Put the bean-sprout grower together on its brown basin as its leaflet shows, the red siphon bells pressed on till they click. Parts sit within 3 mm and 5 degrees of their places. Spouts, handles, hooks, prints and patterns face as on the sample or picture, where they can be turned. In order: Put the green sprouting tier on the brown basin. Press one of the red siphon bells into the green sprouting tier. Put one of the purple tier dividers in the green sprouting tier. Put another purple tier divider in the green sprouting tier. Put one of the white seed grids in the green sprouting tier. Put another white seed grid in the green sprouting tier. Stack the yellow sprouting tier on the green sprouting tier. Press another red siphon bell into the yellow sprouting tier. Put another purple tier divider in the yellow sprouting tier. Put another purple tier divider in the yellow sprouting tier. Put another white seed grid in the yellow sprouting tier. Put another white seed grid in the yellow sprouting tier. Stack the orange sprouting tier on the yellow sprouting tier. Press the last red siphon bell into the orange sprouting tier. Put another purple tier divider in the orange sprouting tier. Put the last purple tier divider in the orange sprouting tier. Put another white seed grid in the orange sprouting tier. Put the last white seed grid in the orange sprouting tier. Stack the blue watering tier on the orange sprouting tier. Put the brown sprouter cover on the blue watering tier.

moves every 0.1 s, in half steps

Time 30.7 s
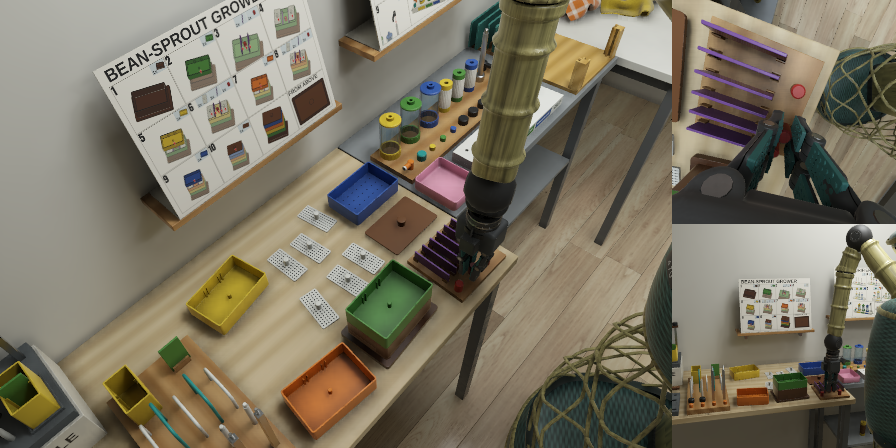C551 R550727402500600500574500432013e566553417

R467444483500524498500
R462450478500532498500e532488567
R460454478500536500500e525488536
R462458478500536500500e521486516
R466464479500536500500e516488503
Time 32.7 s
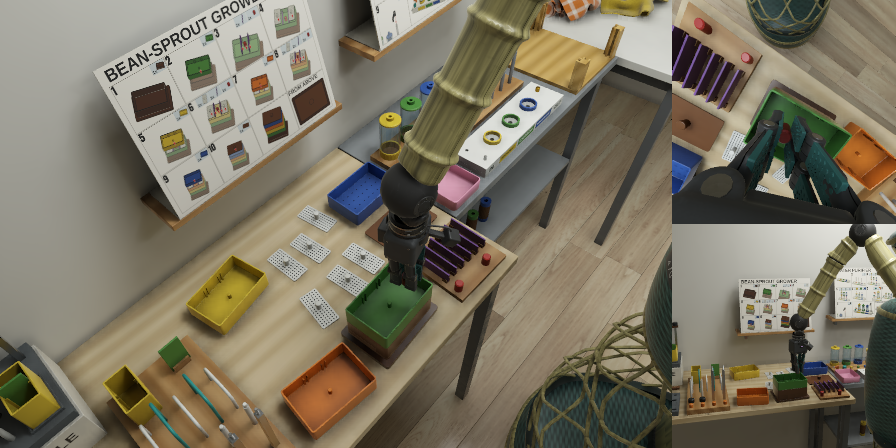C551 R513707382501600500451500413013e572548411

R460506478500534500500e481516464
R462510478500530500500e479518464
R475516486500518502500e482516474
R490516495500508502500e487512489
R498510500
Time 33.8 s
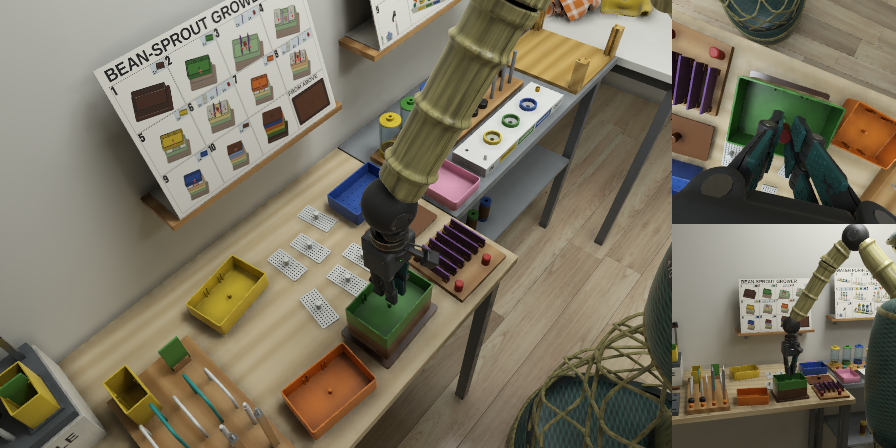C551 R506710378500600500436500423013e567552404

R500512500
R500524500500500498500
R500532500
R500534500
R502528500
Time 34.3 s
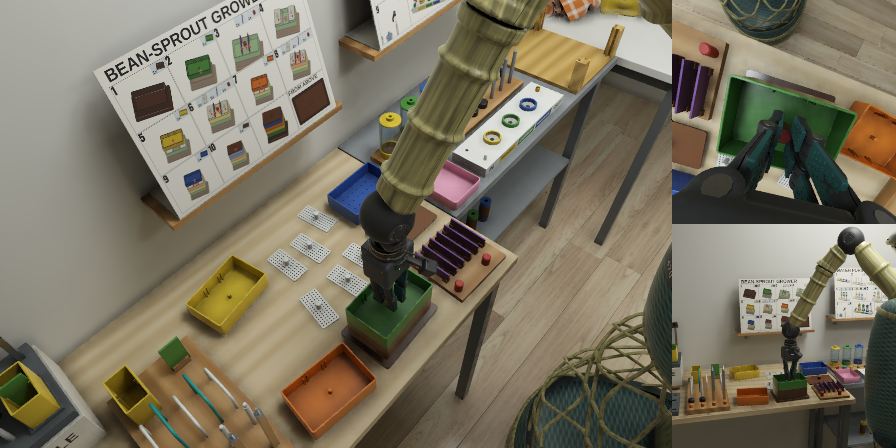C551 R506718378501600500436501423013e563556403

R502520500
R500516500
R500518500
R500520500
R500520500
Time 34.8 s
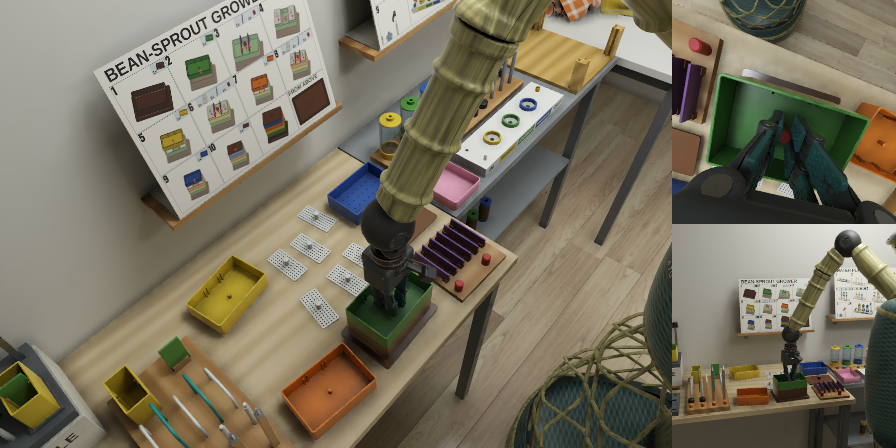C551 R506722378501600500436500423013e560559402

R500522500
R500528500
R500530500
hold
R500518500
R500508500
R500500500
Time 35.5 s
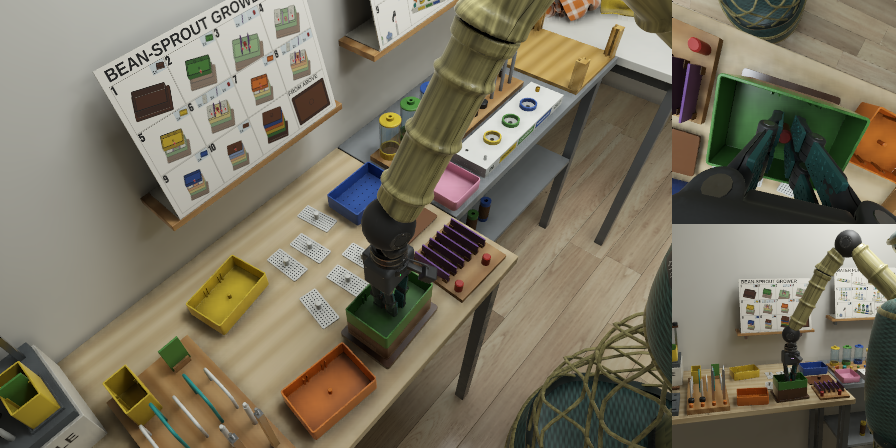C551 R506722378501600499436500423013e560559402

R500494500
hold
R500494498
hold
hold
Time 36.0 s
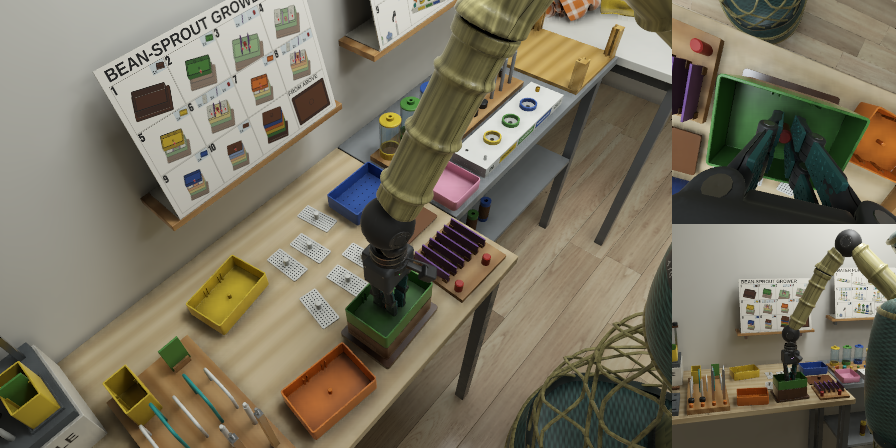C551 R506721378501600500436500423013e561559401

hold
hold
hold
R500502500
R500506500500500500511
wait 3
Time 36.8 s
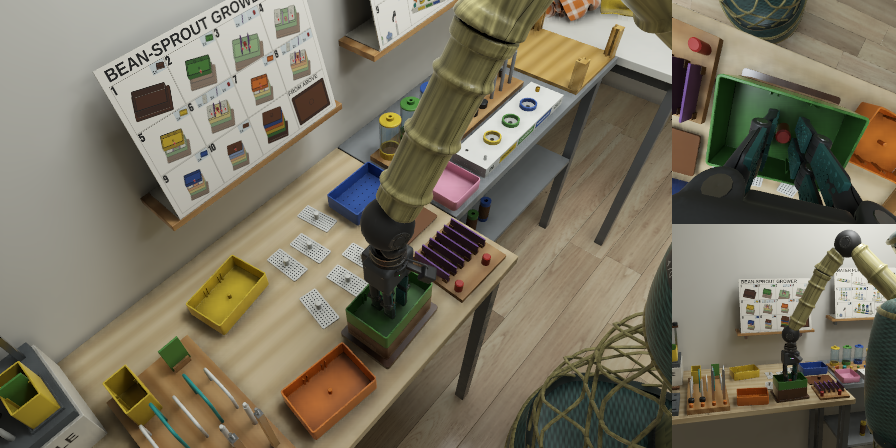C551 R506722378501600500436500423024e560559401

hold
hold
R500488500
R502476500
R502460500e523476514
R504452502e529470517
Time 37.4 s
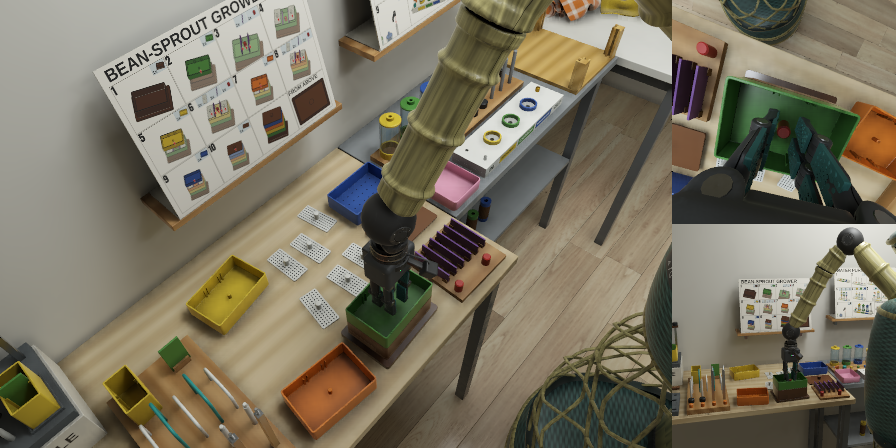C551 R506717378501600500436500423024e563556403

R511458515e530470521
R523468530500502500490e530472525
R541484550500504500500e529472531
R554496567500506500500e529476537
R563514574500508500500e521484536
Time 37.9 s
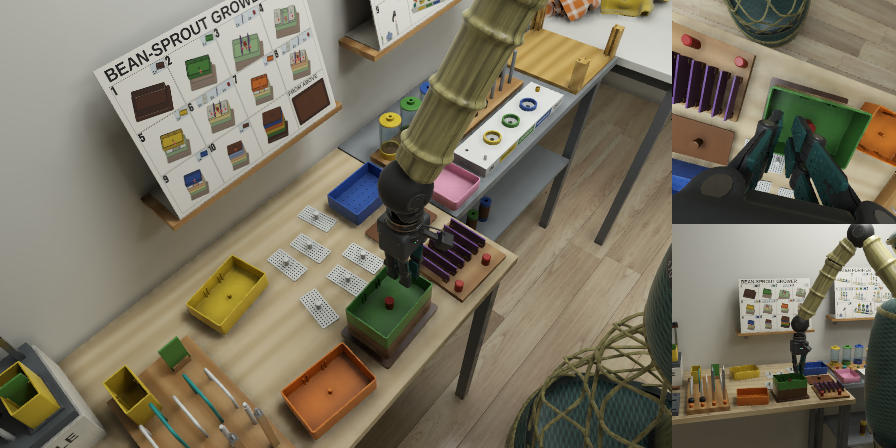C551 R515710389500600500434500425014e571548410

R561528574500508500500e509494533
R554542565502506498500e492508523
R547554557502504498500e480520516
R534554541e473526508
R523546528500502500500e472526499
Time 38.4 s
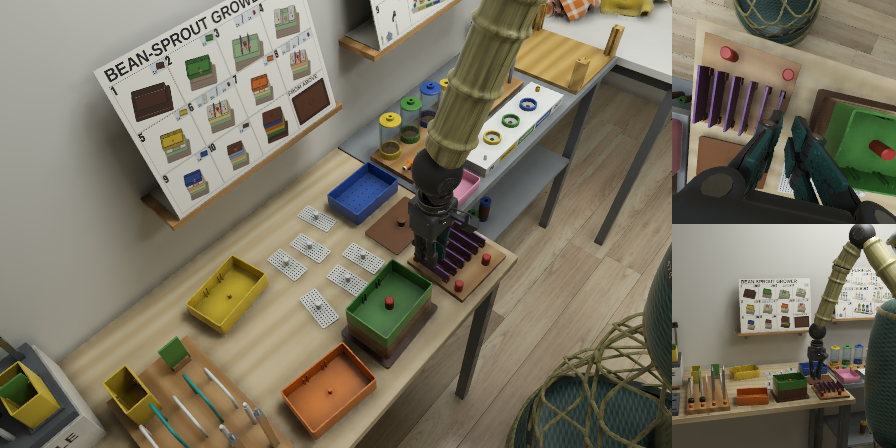C551 R529721405501600500430500429014e569551417

R513534513e476520494
R506522505e483516492
R500510500502500500500e490508495
Re496502498
hold
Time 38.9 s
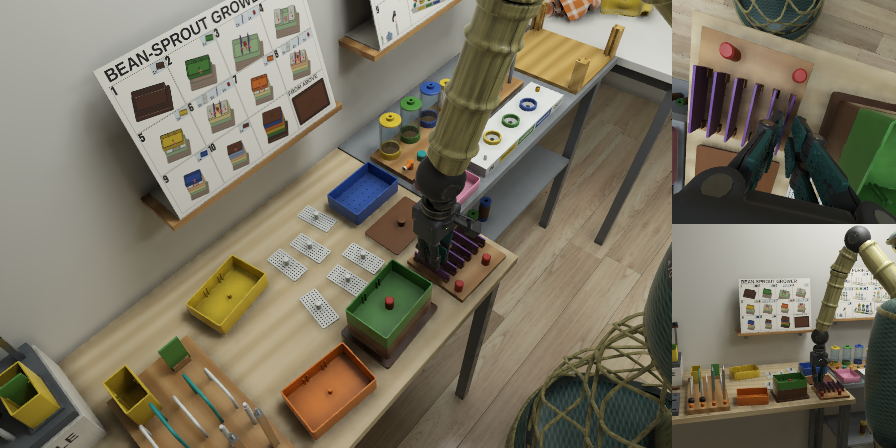C551 R530727407500600500430500429014e565554417

hold
hold
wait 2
R500508500
R500518500
R500522500
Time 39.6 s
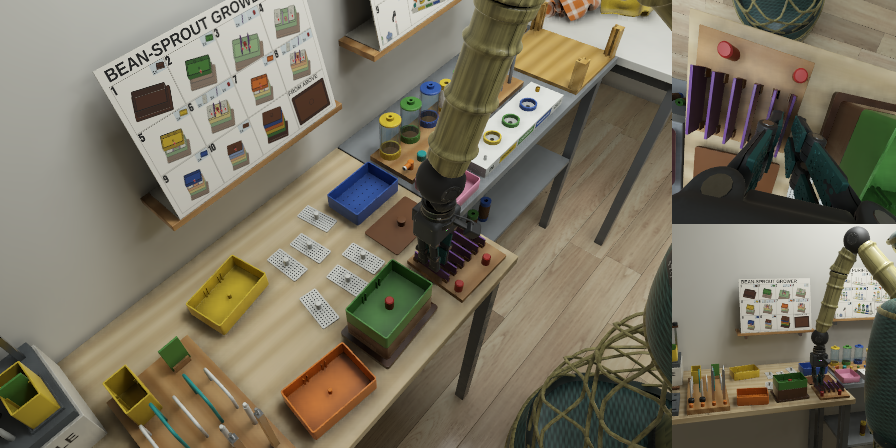C551 R530729407501600500429500429014e564556416

R500518500
R500512500
R500506500
hold
R500500500500500500486
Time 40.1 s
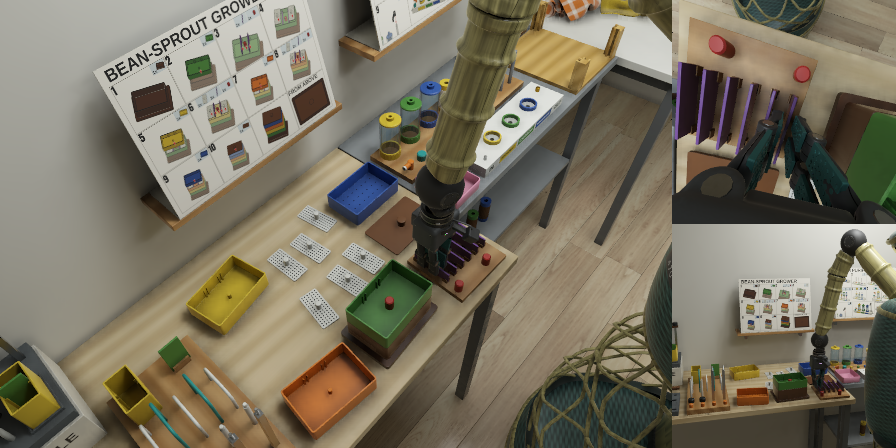C551 R530732407500600500429500429014e561558415

hold
hold
hold
hold
R500490500
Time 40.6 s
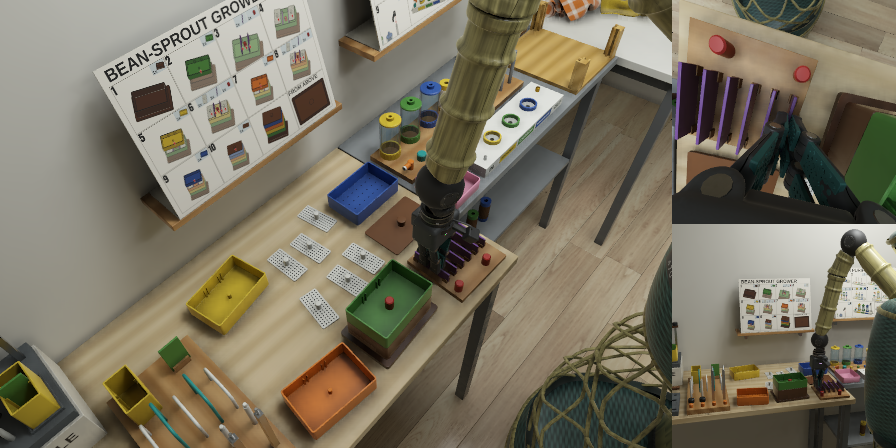C551 R530732407500600500429500429003e561558415

R500480500
R500466498
R495454491
R482438476
R470426461500498500500
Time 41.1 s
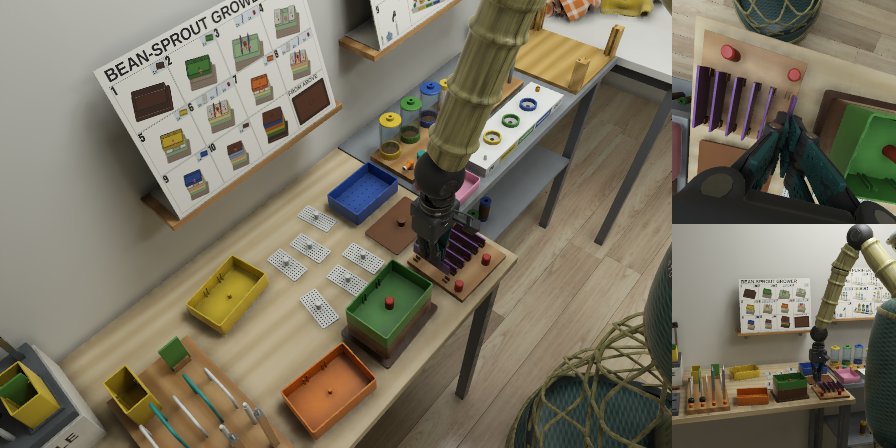C551 R528721405500600500429500429003e569551416

R461422450
R451428441500496500500
R444446432498494498500
R439464426498494500500e494504479
R437484426500494500500e479518470
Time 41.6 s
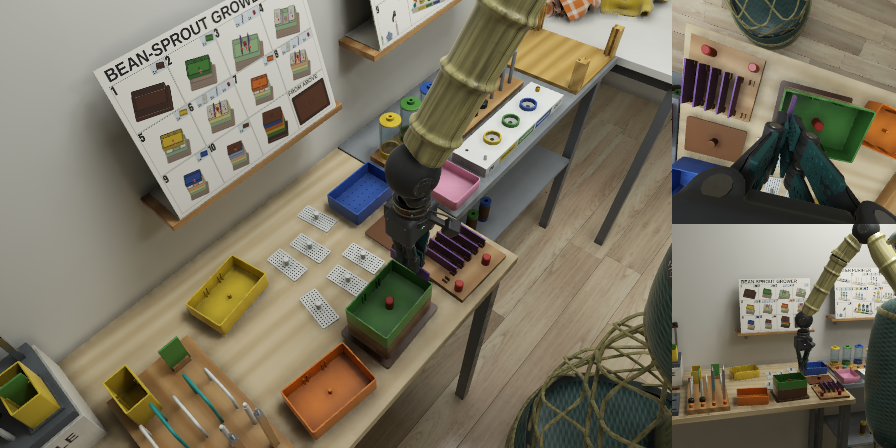C551 R515704389501600500432501426003e575545410

R441498426500494500500
R452508437
R464514454498496502500
R478516476
R493518491
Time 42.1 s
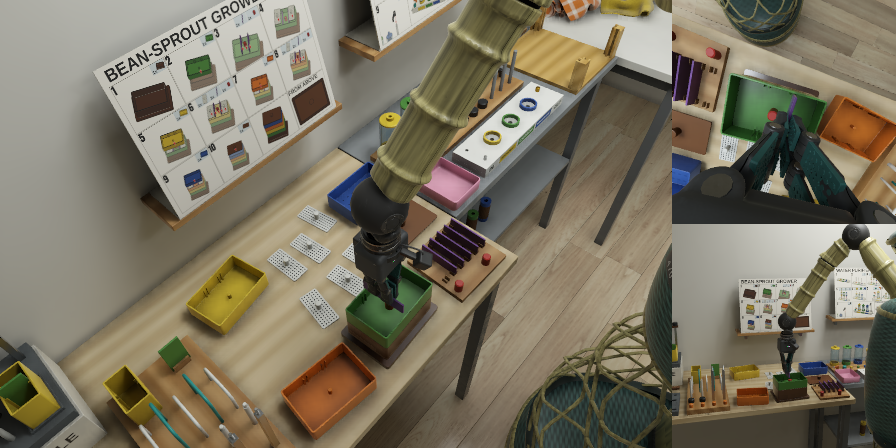C551 R503706374501600500435501424003e568552402

R498512498
hold
hold
hold
hold
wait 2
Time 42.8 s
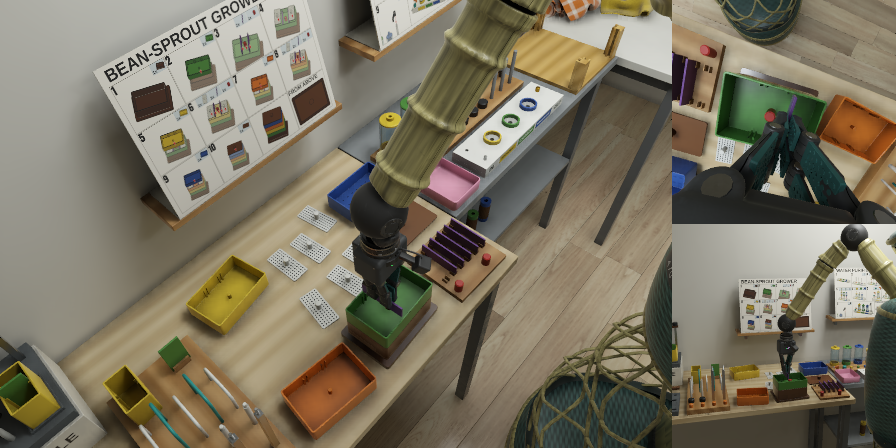C551 R503708374501600500435500424003e567553402

R502506500502500498500
R502512502504500498500
R500514500
R500514500
R500514500
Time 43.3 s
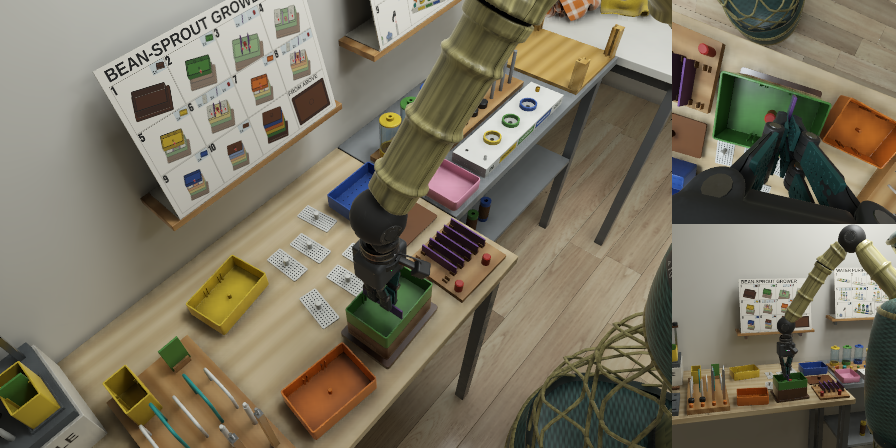C551 R503711374501600502435502424003e565554400

R500516500
R500518500
R500520500
R500518500
R500518498
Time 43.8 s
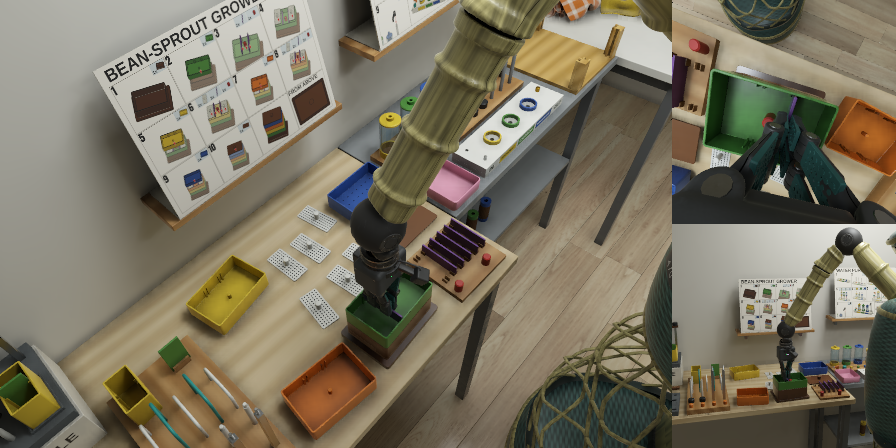C551 R503716374501600501435502424003e562557398

R502512498
R500506500500498500510
R500502500500498500508
hold
hold
hold
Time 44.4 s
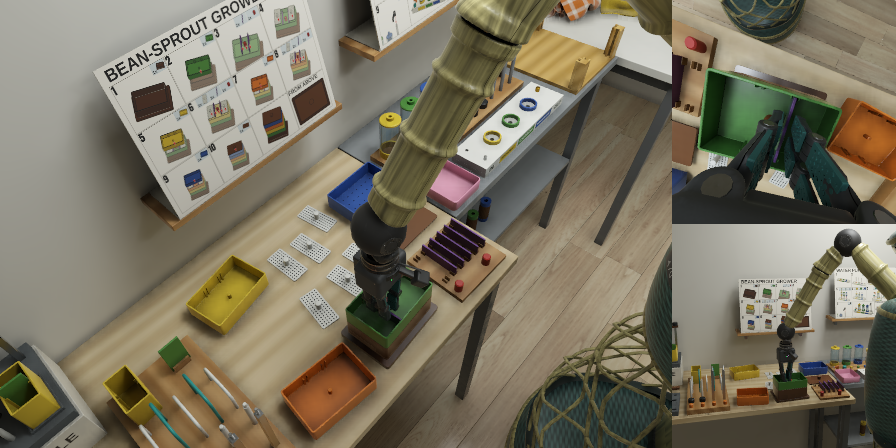C551 R503718374501600502436502423014e561558398

hold
R500488500
R502474502
R509464509500502500500
R518462520e526472527
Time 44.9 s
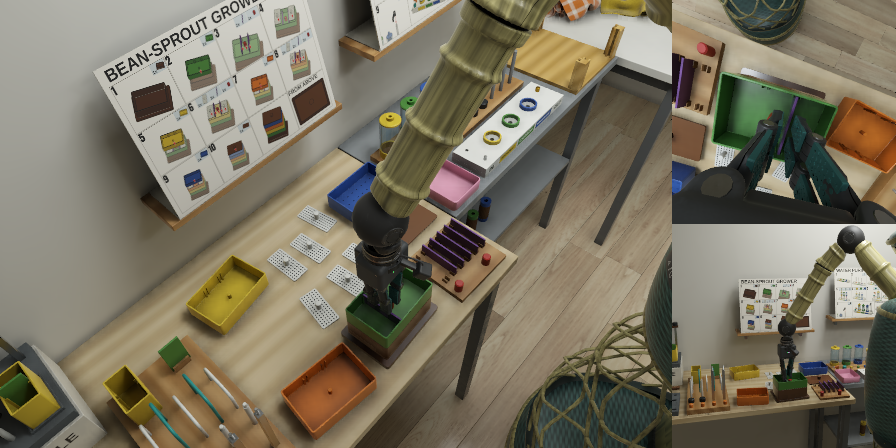C551 R504712375501600502435502424014e564555399

R534472541500502500500
R552488563500504500500
R563500574498504500500
R567510579498506500500
R565522578500506500500
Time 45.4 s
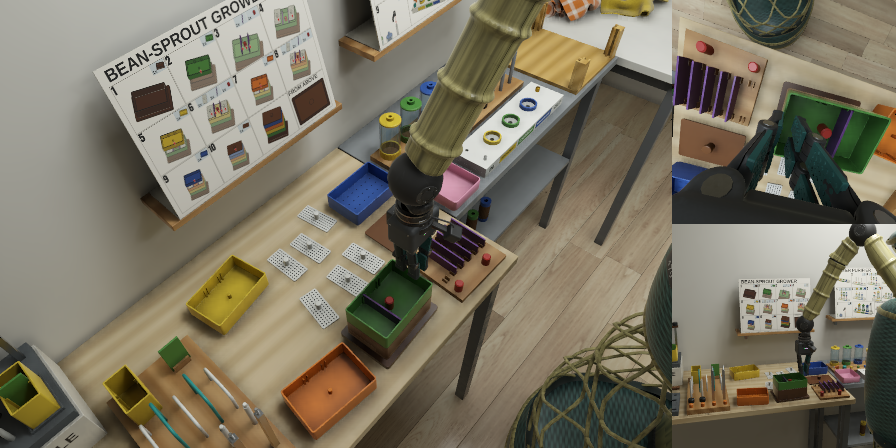C551 R519711394501600500432501426014e572547411

R563532576500506500500
R560542570500506500500
R552548563
R540548548502502500500
R529542533
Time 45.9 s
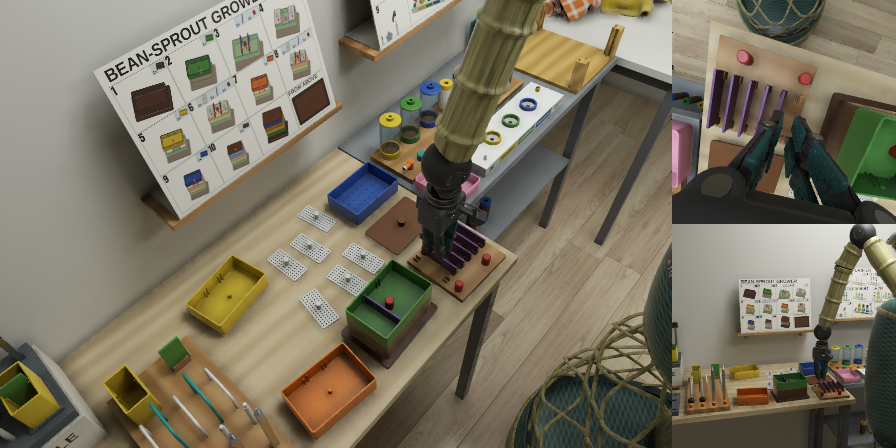C551 R533723410500600500430500429014e570550418

R517532516
R505522507
hold
hold
hold
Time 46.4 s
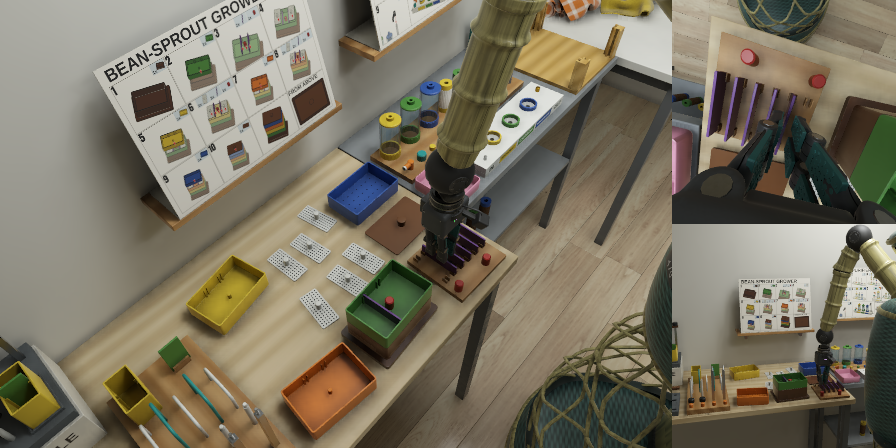C551 R535727412500600500430500429014e566553418

hold
R500500500
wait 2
R500508500
R500518500
R500522500
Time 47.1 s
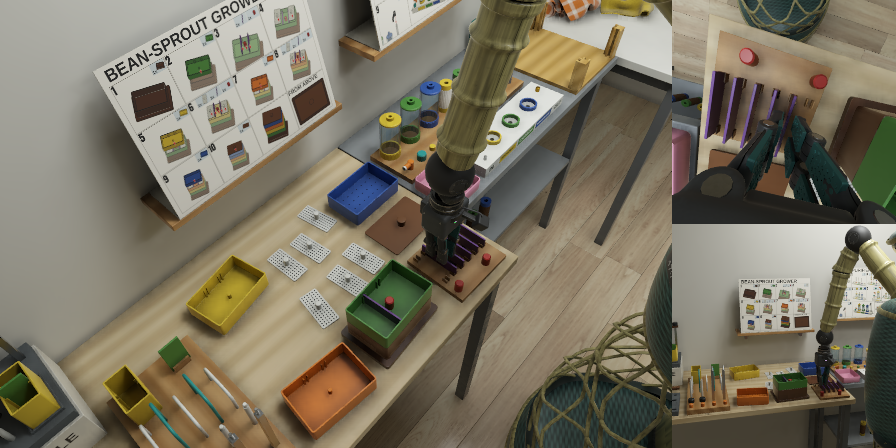C551 R535729412500600500430501429014e565555417

R500518500
R500512500500502500500
R500506500
hold
hold
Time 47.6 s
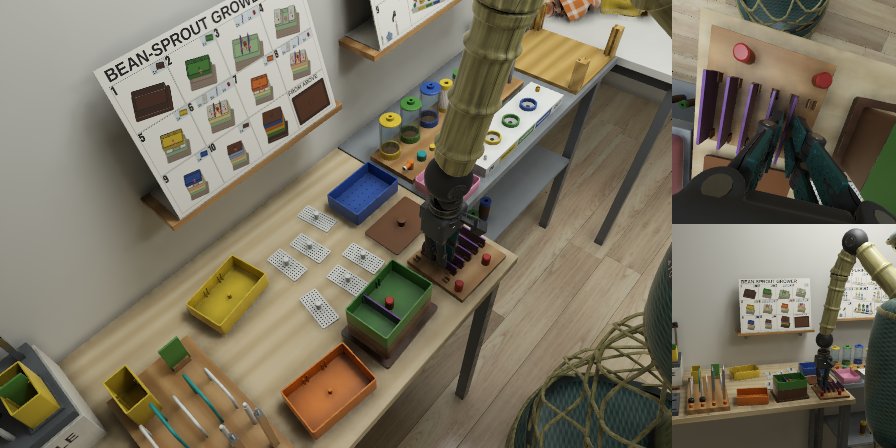C551 R535732412500600500429501430014e562557416

R500500498500500500486
hold
R500500500
hold
R502498500
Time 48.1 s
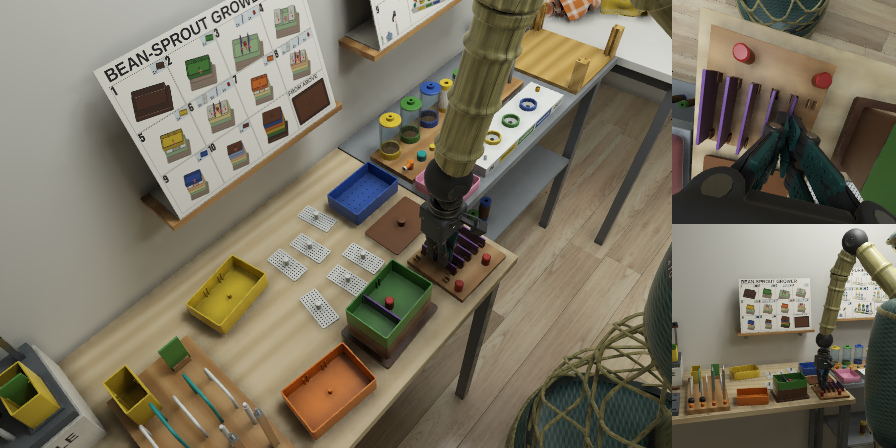C551 R535732412500600500429501429003e562557416

R502490500
R500480498
R498470498e524480518
R495462493e530474519
R482450480498498500500e536468505
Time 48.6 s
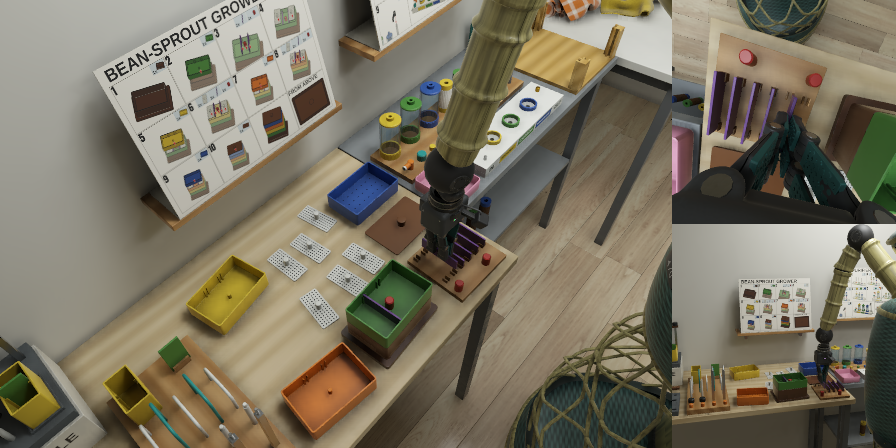C551 R534724411500600500429500429003e567553419

R469440463500496500500e537466493
R461434450500496498500e535468489
R455434444500496500500e531472487
R448442439500494500500e519482486
R444454434498494500500e506494480
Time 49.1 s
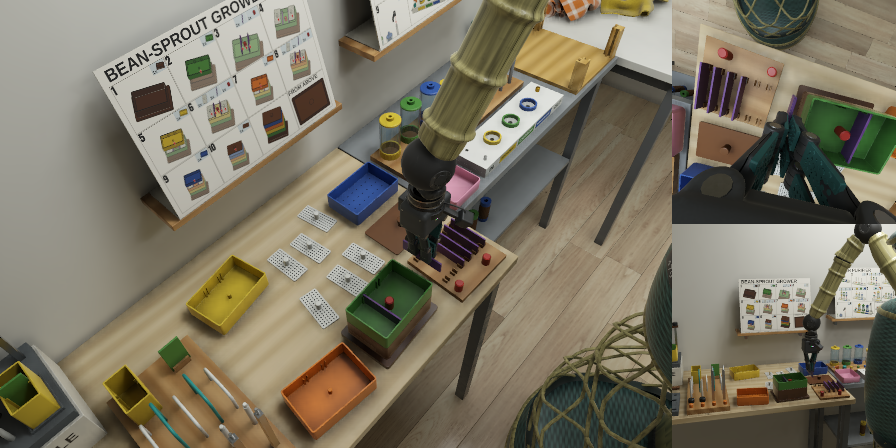C551 R522707396501600501433501426003e576545415

R444470434498494500500e492504475
R450486439500494500500e482512474
R459500450500496500500e478518478
R469510463498498502500e480518482
R484516480498498502500
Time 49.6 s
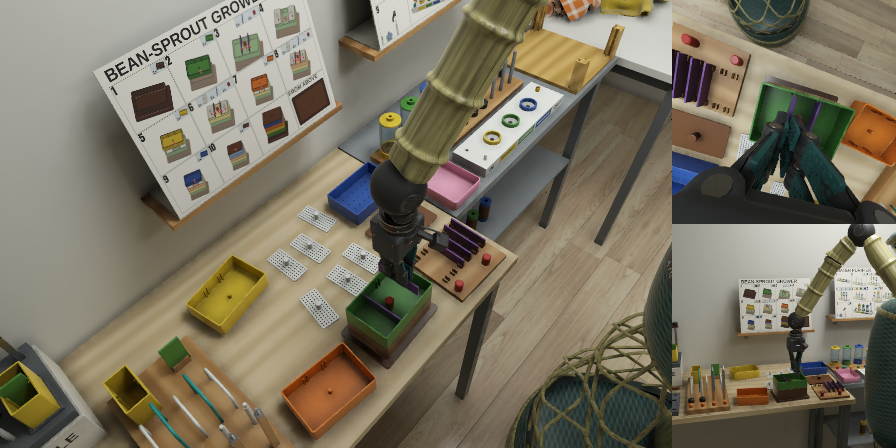C551 R510706383501600500435501424003e572548408

R495516493
hold
hold
hold
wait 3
R500506500
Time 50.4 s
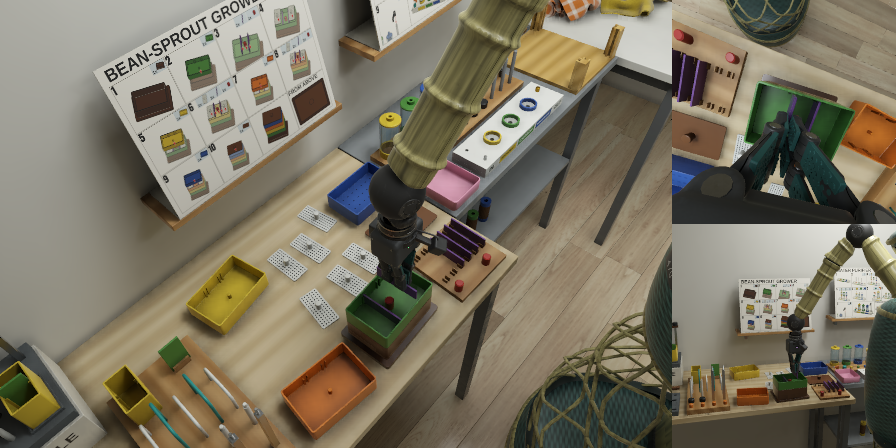C551 R510708383501600500436500423003e570549407

R502512498
R502516498
R500516500
R500516500
R500522500
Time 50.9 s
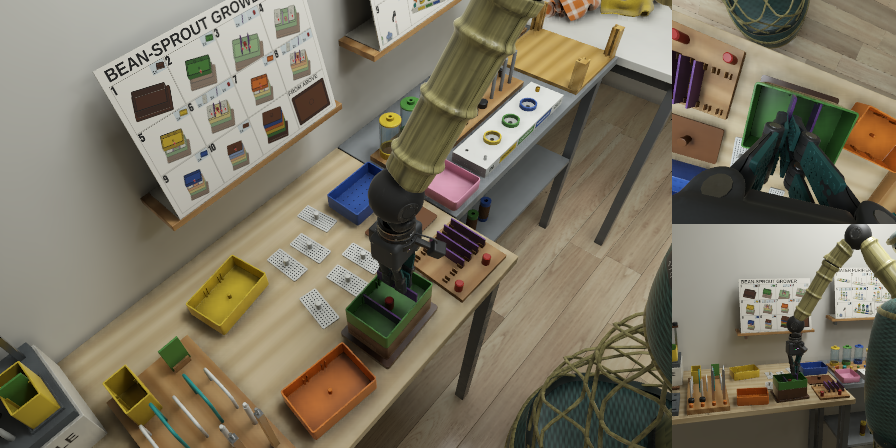C551 R510710382502600499436500423003e568551408

R500528500
R500534500
R502540498
R502540498
R502530498
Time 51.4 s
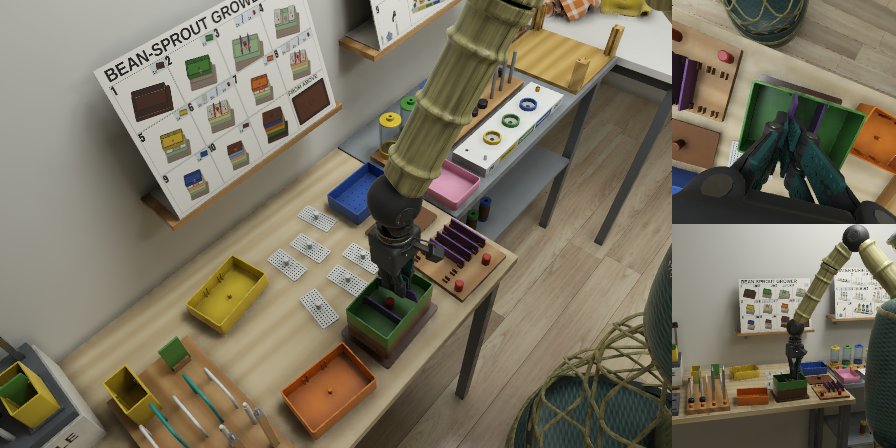C551 R510714383502600498436500423003e565553408

R502530500504500502510
R502528500504500502508
hold
R498502498
hold
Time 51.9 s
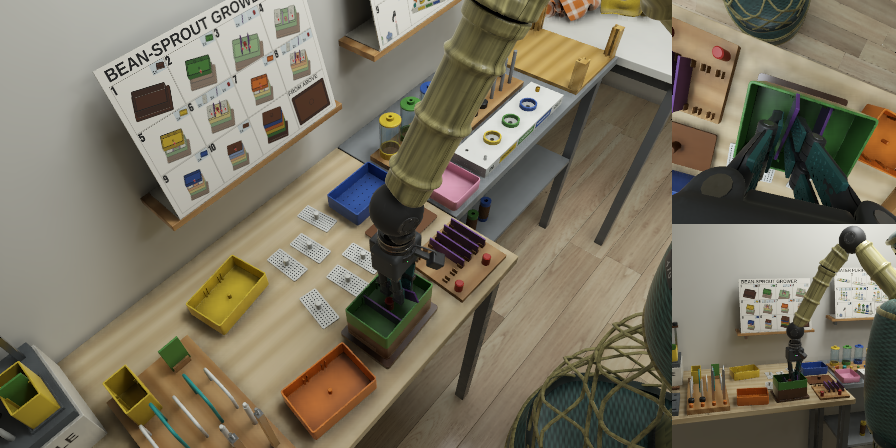C551 R510718382501600500436501423014e564555404

hold
hold
hold
hold
hold
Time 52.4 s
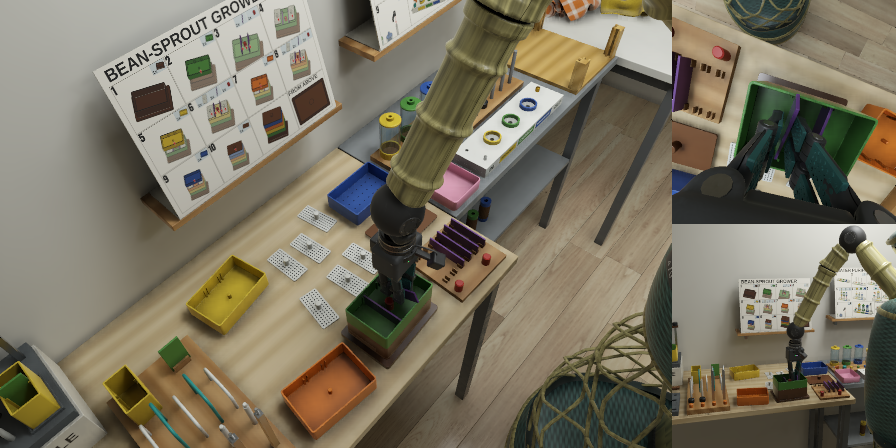C551 R510717383500600500436500423014e564555404

hold
R500496502493500493500
R500492502485500485500
R497492506482502480500
R497494506482502478500
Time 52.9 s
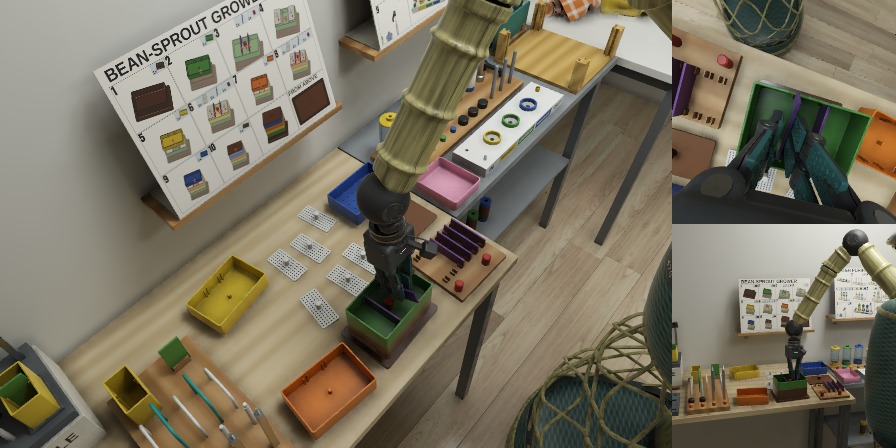C551 R510716383511599490435500424014e562558418

R498492500482500478500
R500492500482500480500e485544595
R500492504482500482500e488542583
R497492506485502485500e490534559
R500494500493502491500e495520532
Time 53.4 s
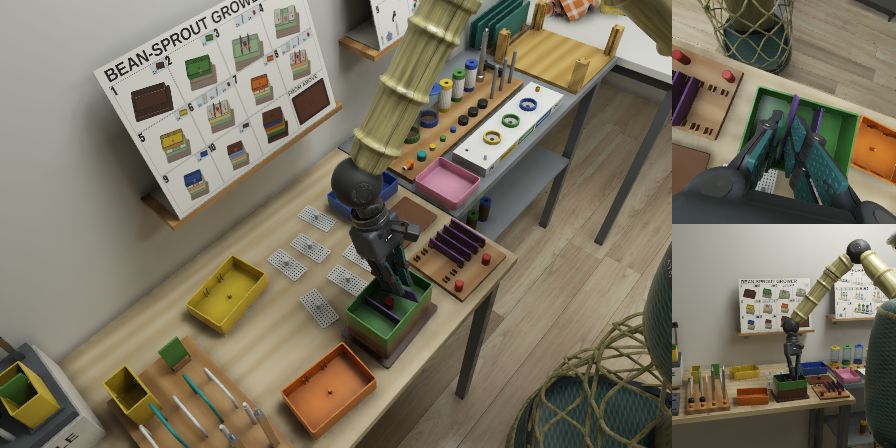C551 R509714384527593475435499424014e559568440

R500498496498500496500
hold
R500500502500500500486
hold
hold
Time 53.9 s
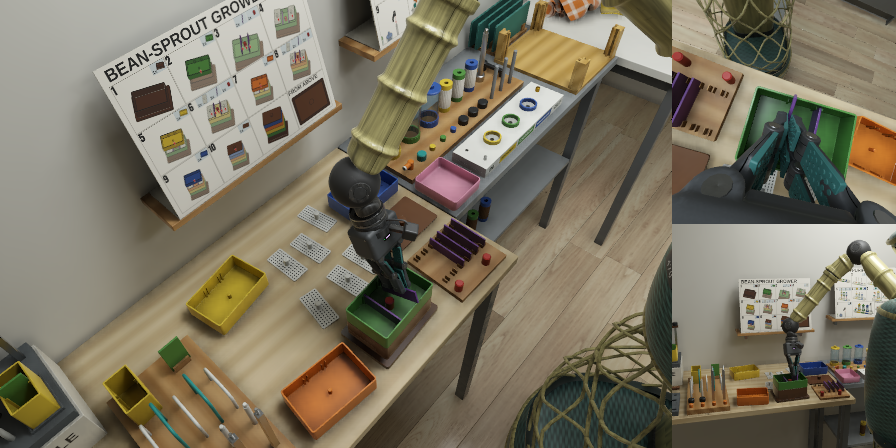C551 R509712384529592475435500424000e558569442

R502502498
R502512496
hold
R500498500
hold
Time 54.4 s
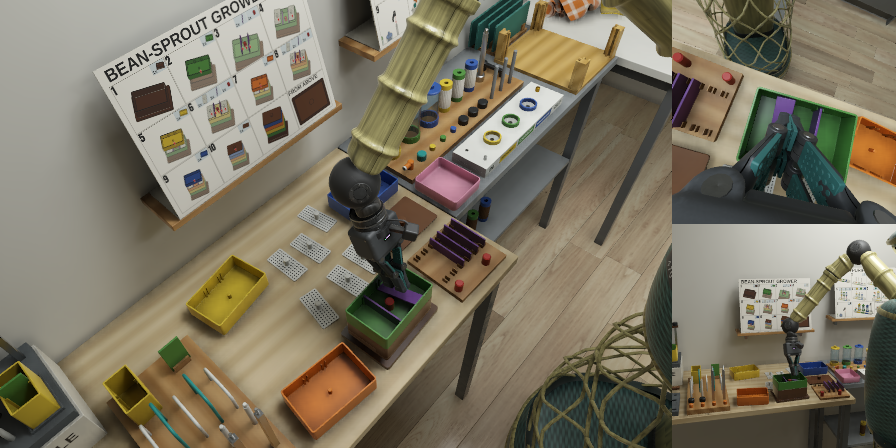C551 R509713384528593475435500424000e558569442

hold
R504496496505498507540
R513492493513498515500
R515490489518496522500
R515492489520496524500
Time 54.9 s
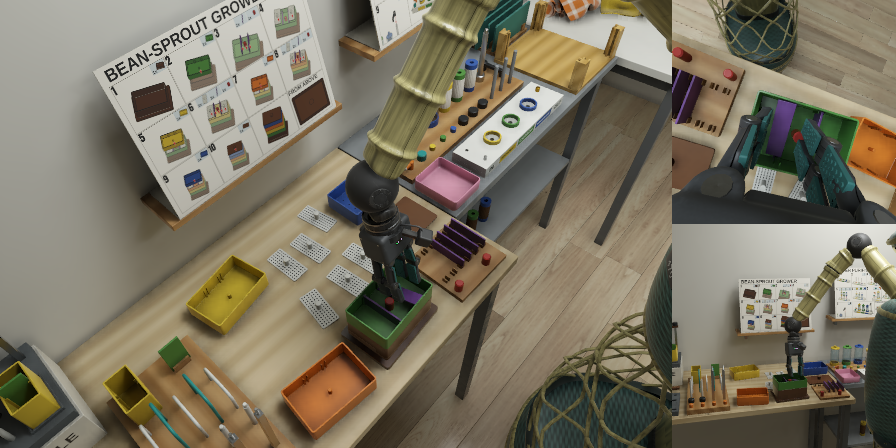C551 R512712382517597485437499423040e562562432

R513494491522494526500
R513492493522494524500
R515492493518496520500
R513494495515498515500
R506496499507498509500
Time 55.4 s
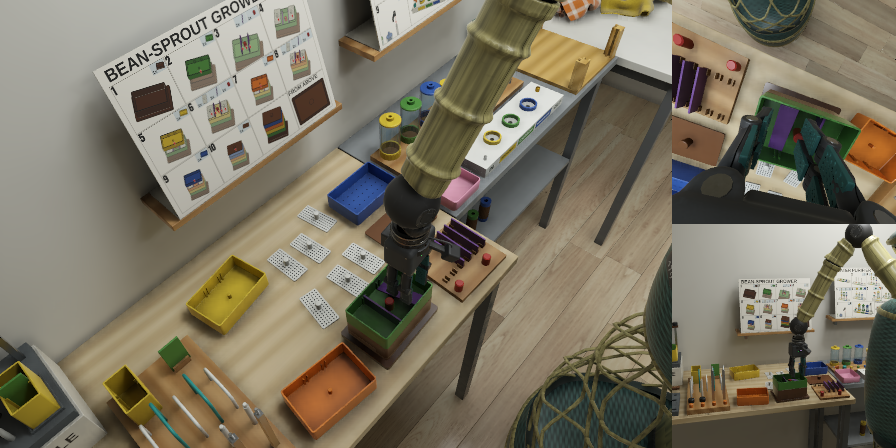C551 R515711381499600502439501421040e570549404

hold
hold
hold
hold
hold
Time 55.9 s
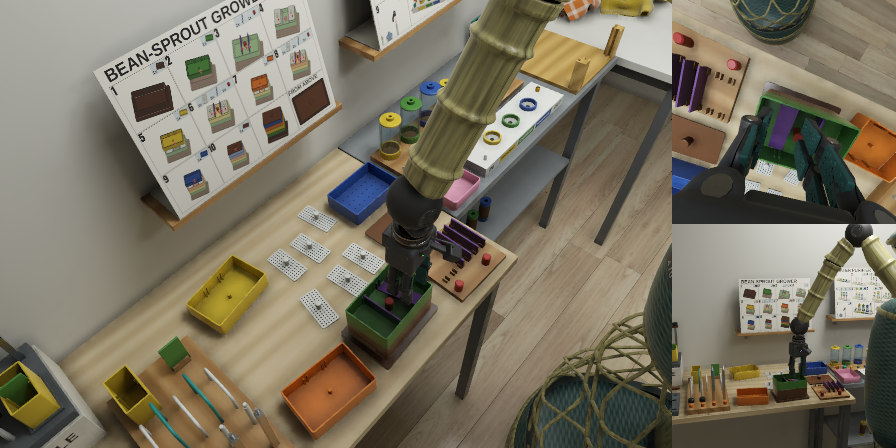C551 R515711381498600502440500420040e571549403

R500500498
hold
hold
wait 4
R502506498499500506496
R502514500501500510500
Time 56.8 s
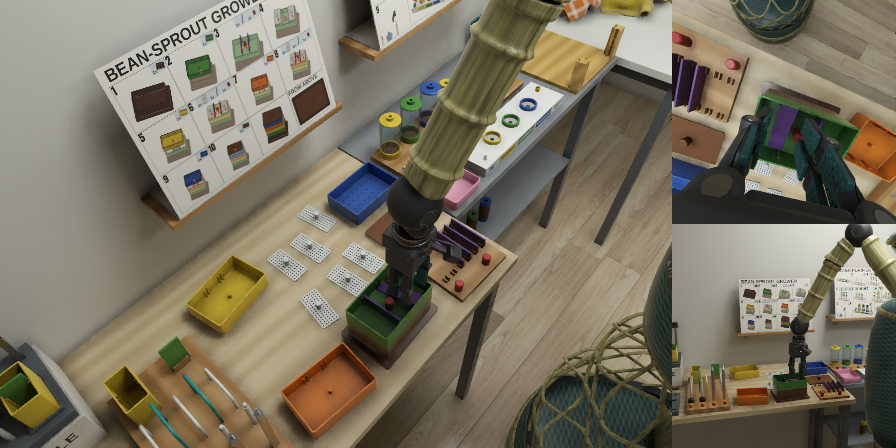C551 R515711381497600502440499420040e571548402

R502514500501500510500
R500512500499500510500
R500514502
R500516502
R500514500
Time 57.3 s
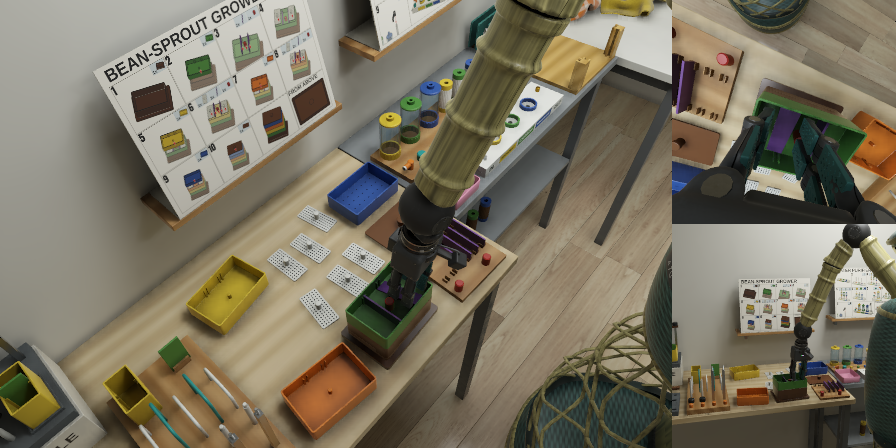C551 R515715381490600502440495420036e570550397

R500512498
R500508500
R498506500
hold
hold
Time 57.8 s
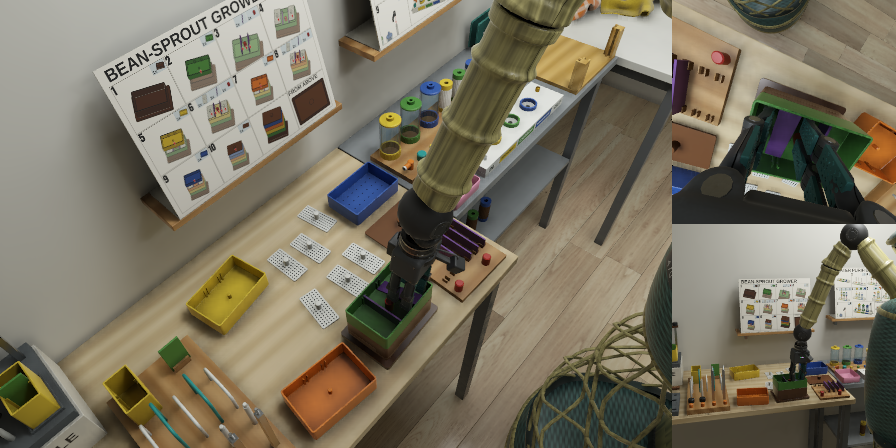C551 R515718381490600501440495420036e568551396

R502500500500500500482
hold
hold
hold
hold
